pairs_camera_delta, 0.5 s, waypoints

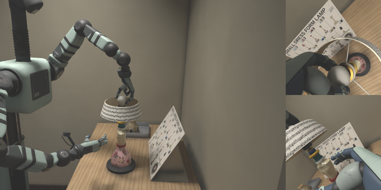R -219 200 1118, 6 -28 96, 100 4 -5, 66, tips 13 0 105, 20 79 105, 5 78 105, -8 34 55. L -105 22 1196, -53 83 15, -83 -47 -29, 38, tips 15 -12 104, 21 -64 106, 5 -63 105, -8 -36 47. Base. Camera 1457, 3 -96 -27

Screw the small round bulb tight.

R: position x=+0 y=+0 z=+0 rotation rx=-0.1 ry=+0.0 rz=+0.0 grip=+1 thumb thumb_x=+0 thumb_y=+0 thumb_z=+0 index index_x=+0 index_y=+0 index_z=+0 middle middle_x=+0 middle_y=+0 middle_z=+0 ring ring_x=+0 ring_y=+0 ring_z=+0 | L: position x=+1 y=-1 z=+0 rotation rx=-2.6 ry=+61.9 rz=+18.2 grip=-15 thumb thumb_x=-4 thumb_y=-17 thumb_z=-3 index index_x=-1 index_y=+8 index_z=-1 middle middle_x=+0 middle_y=+6 middle_z=-2 ring ring_x=+0 ring_y=+0 ring_z=+0 | base forward=+0 left=+0 turn_left=+0.0
